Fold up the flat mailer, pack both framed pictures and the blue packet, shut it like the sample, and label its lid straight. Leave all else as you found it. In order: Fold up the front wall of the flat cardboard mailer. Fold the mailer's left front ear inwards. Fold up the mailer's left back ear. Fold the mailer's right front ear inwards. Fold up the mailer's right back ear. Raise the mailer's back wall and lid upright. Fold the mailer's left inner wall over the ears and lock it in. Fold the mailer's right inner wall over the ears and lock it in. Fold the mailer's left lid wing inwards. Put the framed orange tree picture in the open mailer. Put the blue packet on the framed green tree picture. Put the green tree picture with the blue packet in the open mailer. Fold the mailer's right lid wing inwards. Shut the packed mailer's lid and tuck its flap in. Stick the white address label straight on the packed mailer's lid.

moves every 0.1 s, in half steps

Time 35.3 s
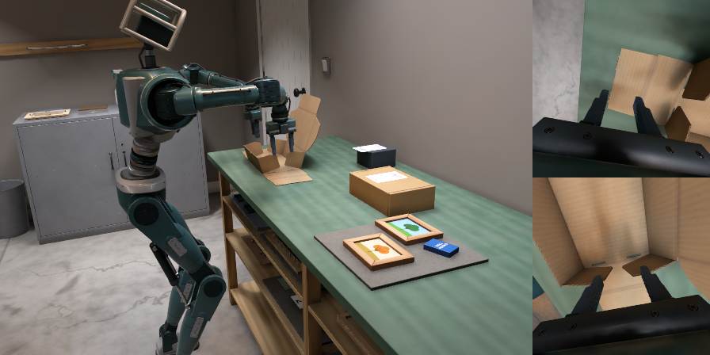C518 R508619703504600502595496530062e497549629 L479620794503599512531510405042e409547807

L480558581502500511500
L487580559503498510500
L496578535502498509500
L502552514
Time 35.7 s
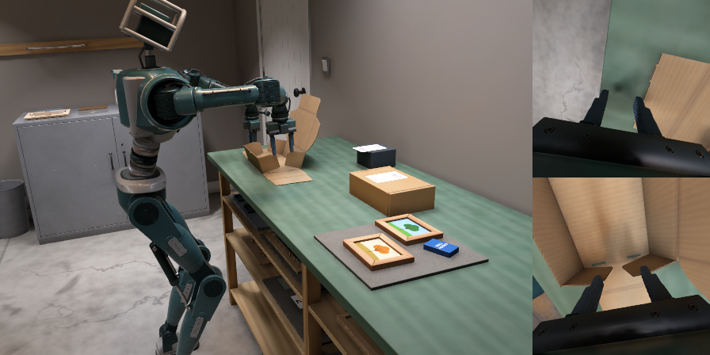C518 R508619703504600502595496530062e497549629 L475635807496599513530514406042e409553807

L505526503
L504512499
hold
hold
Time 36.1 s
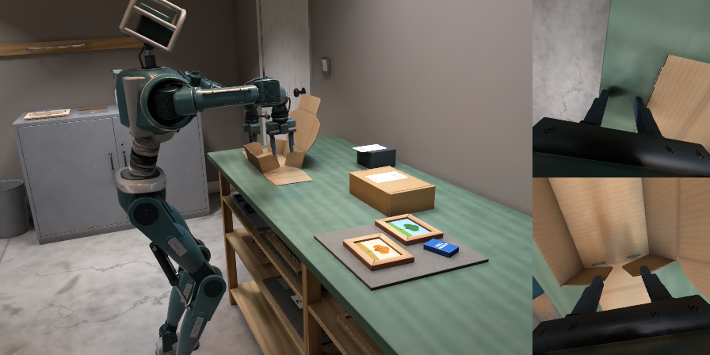C518 R508619703504600502595496530062e497549630 L475637807496599513530514406042e409554807

R500546494497502505496
R499548496497504505483
R498548494497504505500
R500542494498502504485
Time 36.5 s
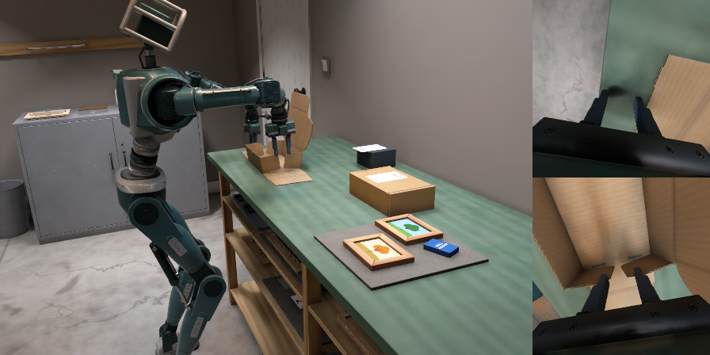C518 R508621703505600502596495529035e497549630 L475637807496599513530514406042e409554807

R499546493498500504500
R500538494
hold
hold
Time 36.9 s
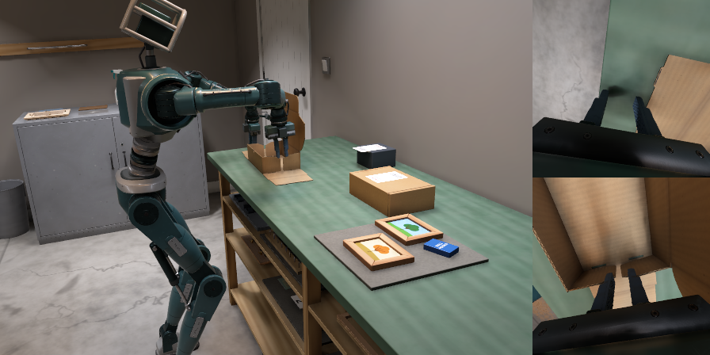C518 R508623703505600502596495529023e497550629 L475637807496599513530514406042e409554807

L512506490
L517504477
L519504473e518494493
L513502478
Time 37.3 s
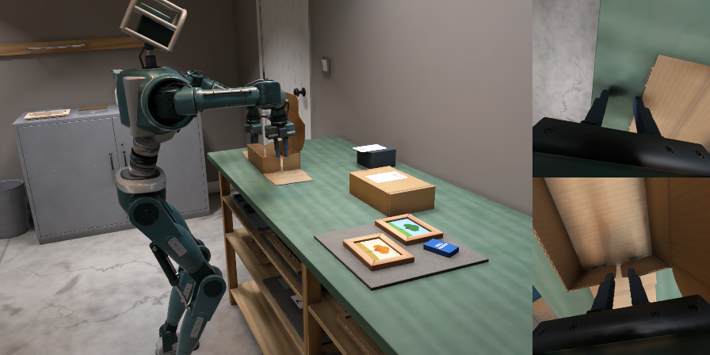C518 R508623703505600502596495529023e497550629 L476637804495599514530515406040e411554806

L510492484499502498500
L511480485496506498500
L511470485
L511466482
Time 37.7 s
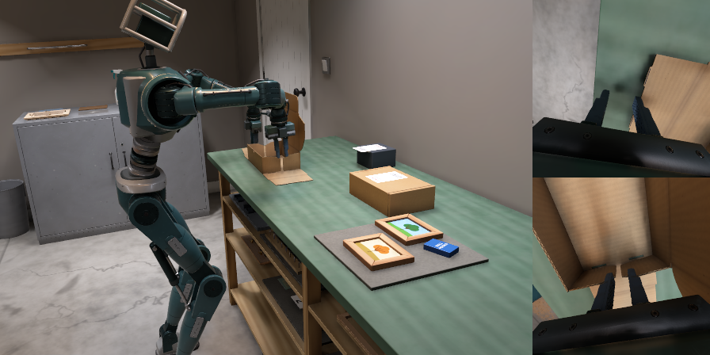C518 R508623703505600502596495529023e497550629 L477632803496599514528514405040e411552807

L513464475493500498500
L513464473492500497500
L514468467486500496500
L516474463482500494500
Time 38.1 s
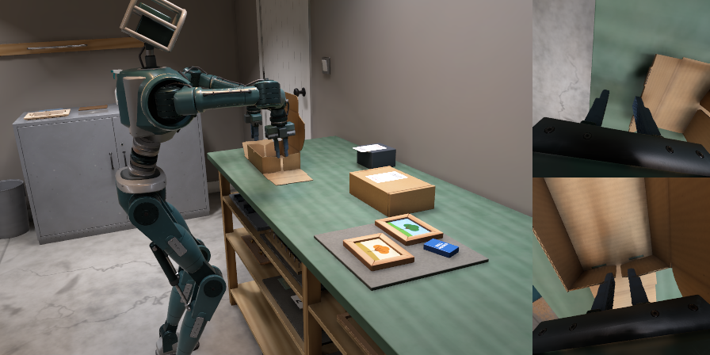C518 R508623703505600502596495529023e497550629 L478625799498600507529508404040e410550807

L516480460478500493500
L517494459475500492500
L514538467472500492500
L510578478472500492500e496536501
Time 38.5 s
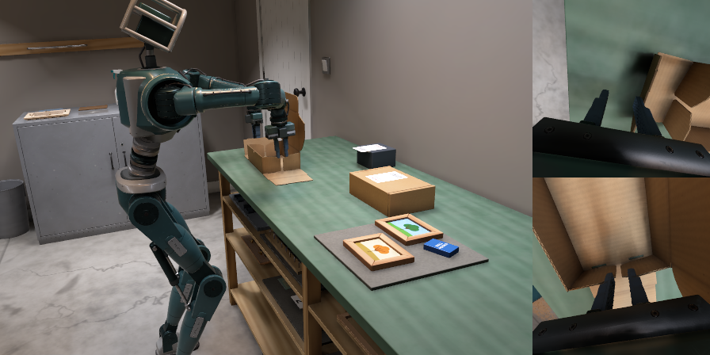C518 R508623703505600502596495529023e497550629 L481628792503599489528489405042e408552808

L511574472480500496500e507530496
L513552463490500498500e518520493
L512532468492500499500
L510492481486500496500
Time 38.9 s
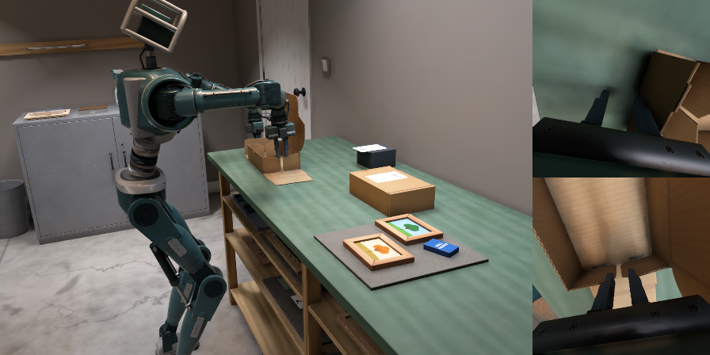C518 R508623703505600502596495529023e497550629 L482635787506598480528479406040e410557807

L511476480479500494500
L512470474475500492500
L514468470472500492500
L514468464471500491500
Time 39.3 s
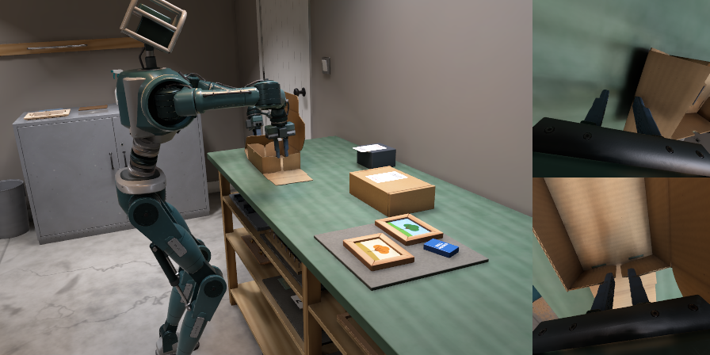C518 R508622703505600502596495529024e497550629 L483629783511592463526461412041e407557808

L517470459474500488500
L519474455477500485500
L522478449482498482500
L526480444487496479500
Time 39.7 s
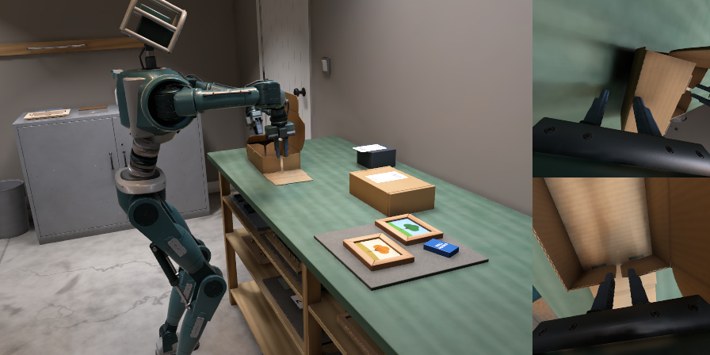C518 R508623703505600502596495529023e497550629 L486622773522583449521445419042e403559809

L529480438497494479500e491494502
L532478439507492478500e498482501
L530484440517490480500
L523494446524490485500
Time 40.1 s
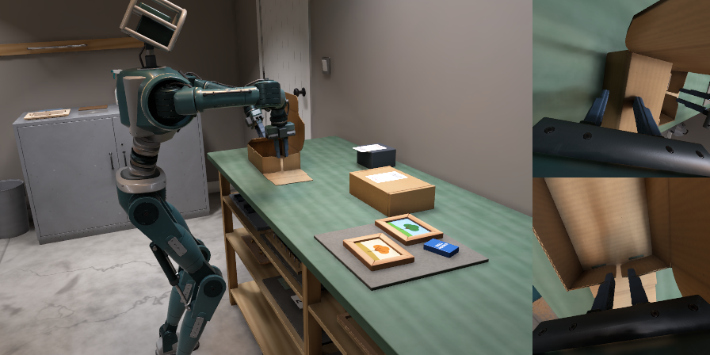C518 R508623703505600502596495529023e497550629 L492618761538582458518449416042e403556809

L514502464523494490500
L507510486523494496500
L503512497523494499500
L502514499524494500500
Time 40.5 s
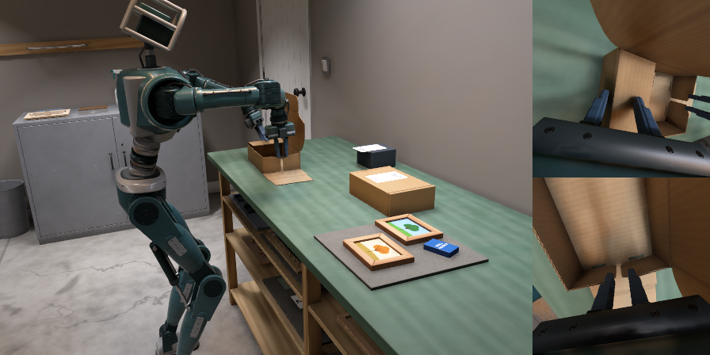C518 R508623703505600502596495529023e497550629 L493619757543587475520464409042e407553808

L502518499528494499500
L504522499531494497500
L506518500521496497500
hold
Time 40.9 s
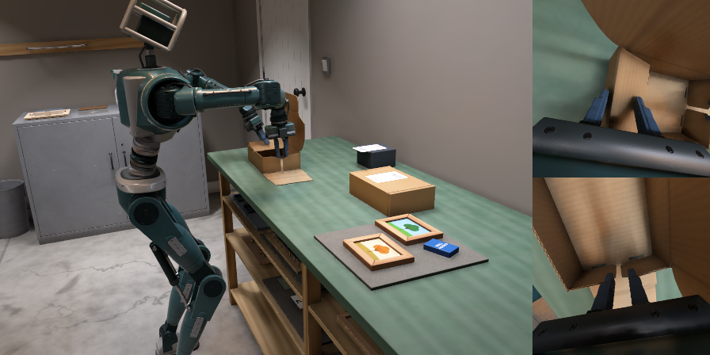C518 R508623703505600502596495529023e497550629 L493622757545589492523480405042e412552806

hold
hold
L502520506516496500496
L502536509530492498484e535504483
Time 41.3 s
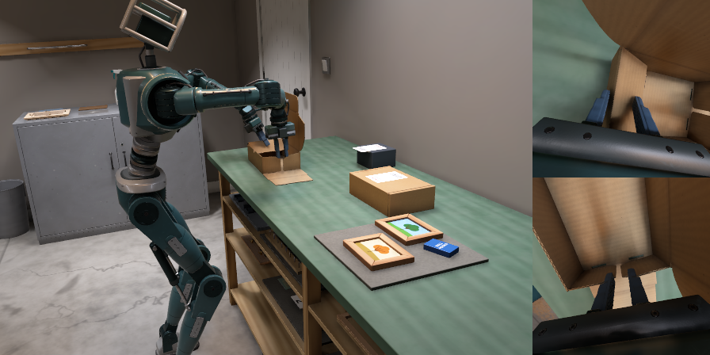C518 R508623703505600502596495529023e497550629 L493623758546589500525487404035e414552805

L502544511530492495500e534508481
L500544513523496496493
L497542524517496501500
L493538538514496504500
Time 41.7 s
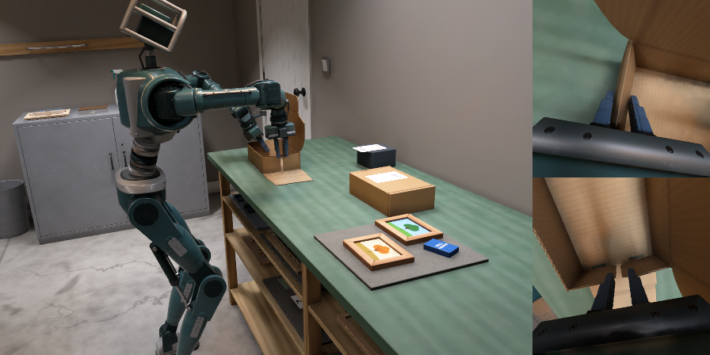C518 R508623703505600502596495529023e497550629 L492630760549586515528502404026e419554803

L493540535514494507500
L495540522515494508500
L499538514516494507500
L498536513514494507500
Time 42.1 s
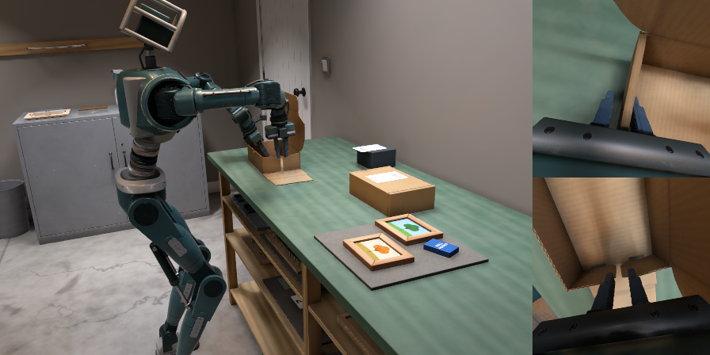C518 R508623703505600502596495529023e497550629 L491634763546585525530511405026e422557801

L498542510510496505500
R500534497 L498544510
L498542510
L498542510505496503500
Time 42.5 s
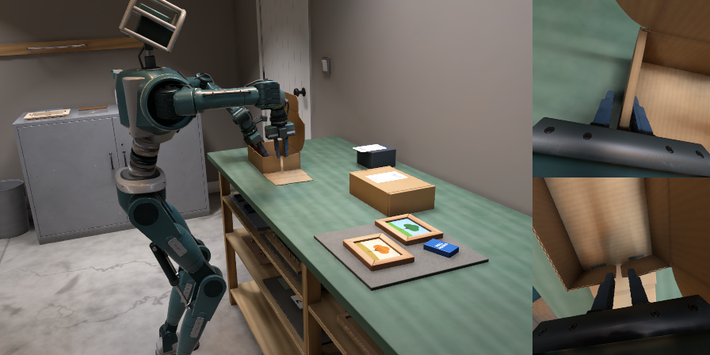C518 R508623703505600502596494529023e497550629 L491635763544586525530512405025e423557800

hold
L501540510
R500528494498502504500 L501538510
R496496483497514503500 L502532506
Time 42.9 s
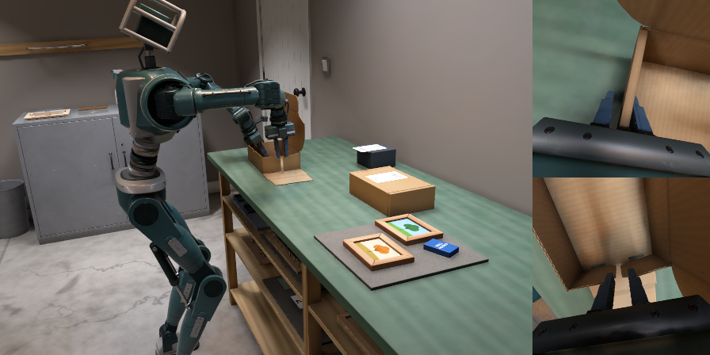C518 R508622702506600502596494527023e497550629 L491635763543587525530512405025e423557800

R493462467497528503500 L504528502
R500450439498548501500 L506526500
R518458411499568498515e492470423
R530490397497576497500e488480421
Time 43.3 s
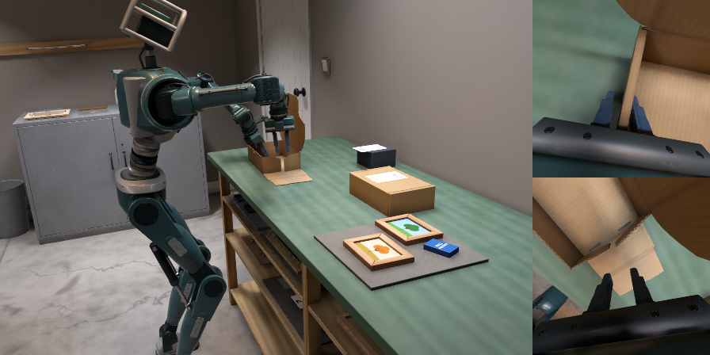C518 R509613687507600498599493487035e496545617 L491635762543587525530513405024e423557800

R536514398497578497500 L503528503
R539532404497578497500
R538542412497576497500
R537552421496576495500
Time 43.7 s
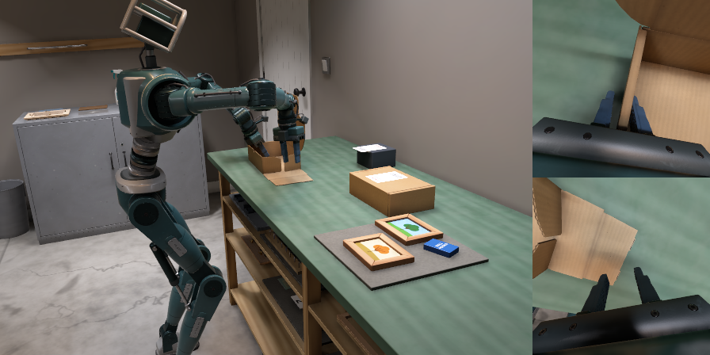C518 R516620666507599492575490434042e493547602 L491635762543586526530513405025e424557800

R532560430496578495500e490518469
R519574449497576497500
R510580465497572497500
R503562482497544497500
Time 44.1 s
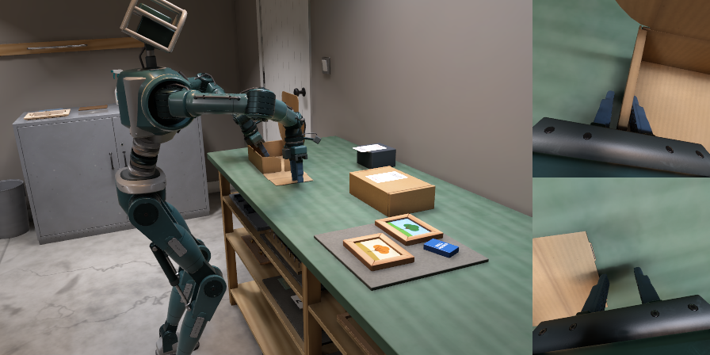C518 R520635656504599487530486406042e492553598 L491635762543586526530513405025e424557800

R502538496
R501518502500502500500
hold
hold
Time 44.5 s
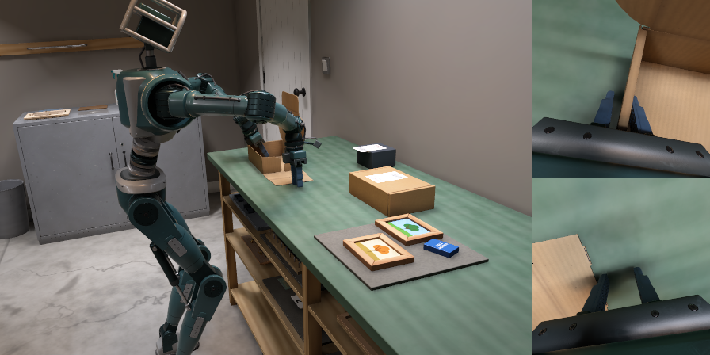C518 R520637656504599487527486405042e492555598 L491635762543586526530513405025e424557799

R499506511
R497504521
R497504527
R497502524
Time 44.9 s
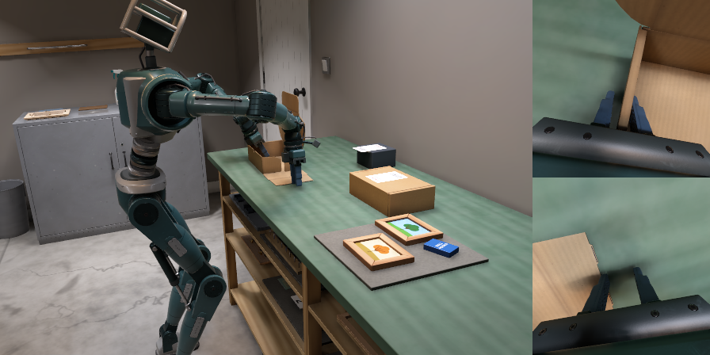C518 R519637658504599486527485405040e493555600 L491635762543586526530513405025e424557800

R499492517
R497480515504498502500
R499470517507498502500
R497466521e500482497
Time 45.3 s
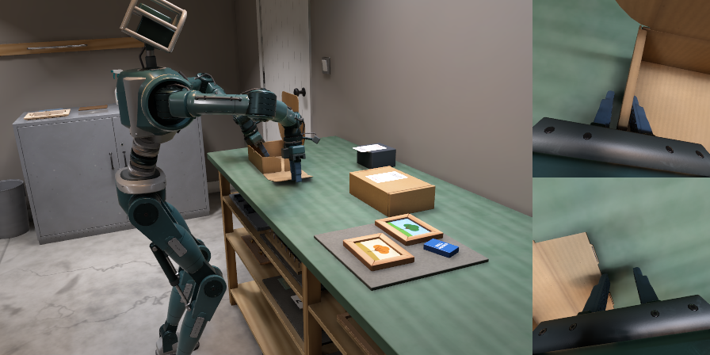C518 R519633659504599487527486405040e492554600 L491635762543586526530513405025e424557800

R495464525e501478504
R494464529507498502500
R493468535514500504500
R491472539519500507500
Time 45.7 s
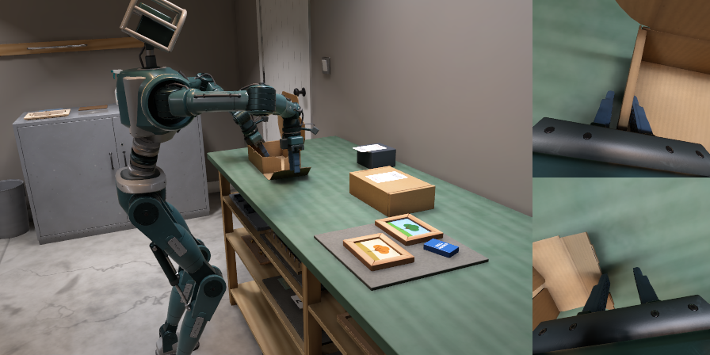C518 R517625664502600492527492404040e492550600 L491635762543586526530513405025e424557799

R491478542524498506500
R491494542525498508500
R493538532528500508500
R495578525528500508500
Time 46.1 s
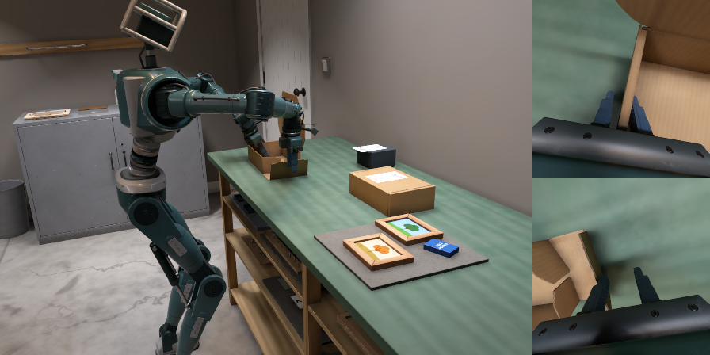C518 R515628671497599511527511404042e491552597 L491635762543586526530513405025e424557799

R495574528518500506500
R492550536507500502500e509522526
R493526535507498502500e506510516
R498492520514500504500e498500494
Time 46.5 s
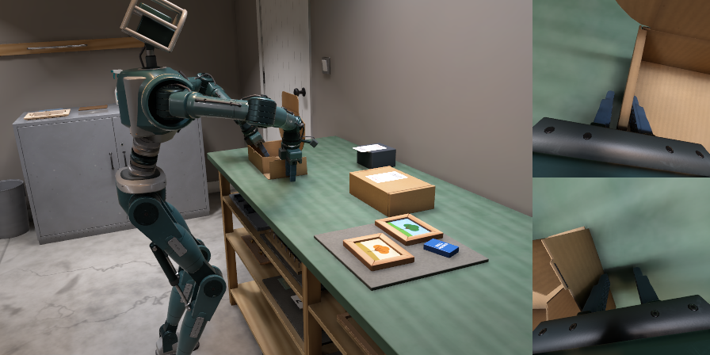C518 R514636676494598519527520406040e492558599 L491635762543587526530513406025e424557799

R497476521524500506500
R497468527528500508500
R495466531528498508500
R493466538529498506500
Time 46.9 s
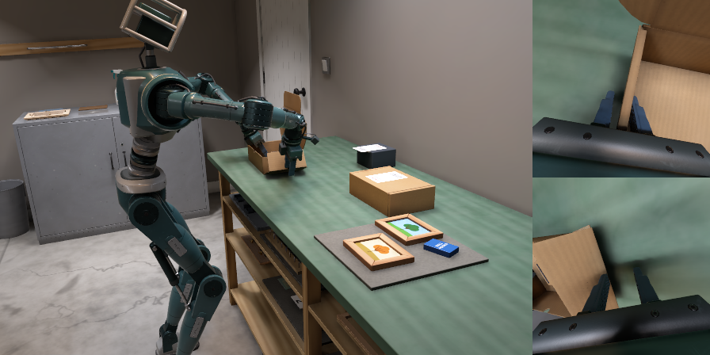C518 R513629679489592537526539411041e489559593 L491635762543587526530513406025e424557799

R490470543528500505500
R489474549526502499500
R489478554525502495500
R491480560522502489500
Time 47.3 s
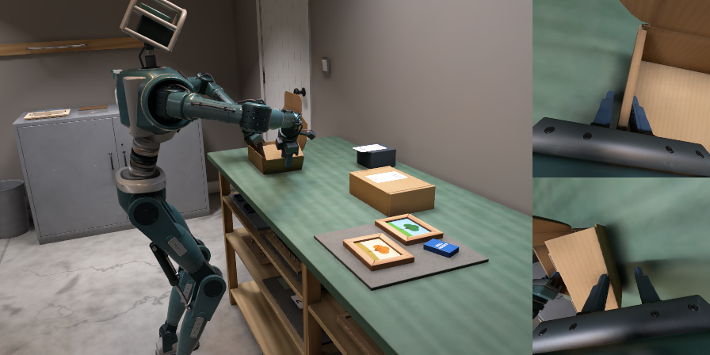C518 R510622689492583555525555420042e488561591 L491635762543586526530513406025e424557799

R491480566514504483500
R491478569506508476500e519480534
R491484566495508473500
R493492556488508474500
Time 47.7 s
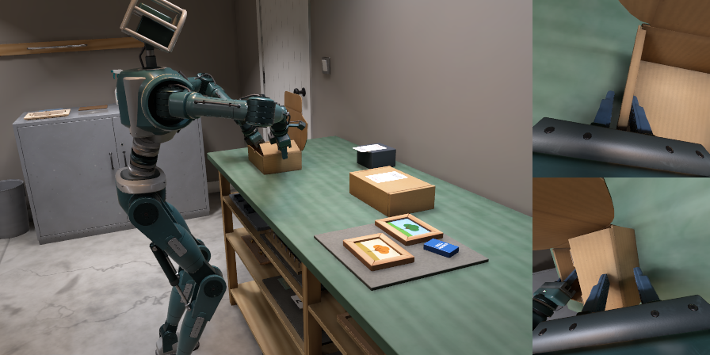C518 R508618703509582556531551420041e491558598 L491635762543586526530514406024e424557799

R494504539483506480500
R499508517481506484500
R500510503481506487500
R500512500481506487500
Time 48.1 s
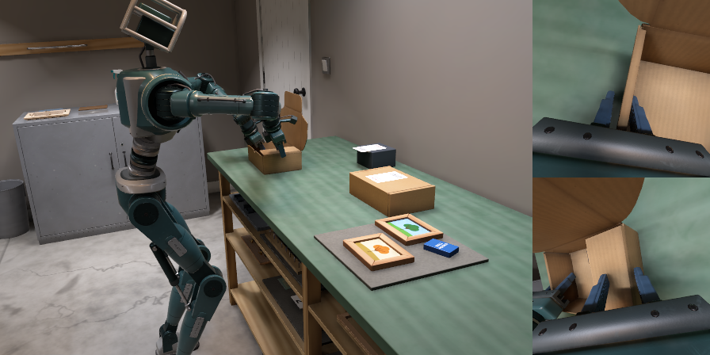C518 R507619706522587544532536412042e495555607 L491635762543586526530514406024e424557799

R501520502477506483500
R503524503473508481500
R504518502481506487500
hold
